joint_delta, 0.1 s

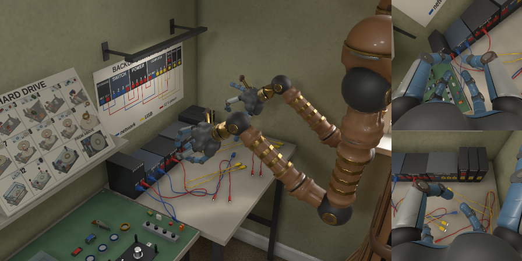R joints 46 -4 -51 131 -6 -78 137, 667 -195 227, 77 0 -64, -45 -71 -54, 29, tips 0 -24 163, 146 0 157, 0 24 162, -143 0 160. L joints 69 -7 -72 130 -6 -76 92, 676 195 229, 78 -1 -63, 4 -100 5, 43, tips 0 31 179, 31 0 179, 0 -31 179, -31 0 179. Torso joints 456. Base. Camera -9 1230 1011, 45 -74 -49, -85 -52 0

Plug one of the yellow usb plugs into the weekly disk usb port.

R500500500500500500500501t500500500i500500500m500500500r497500497 L495513497501496486479500t500500500i500500500m500500500r500500500 B500500500
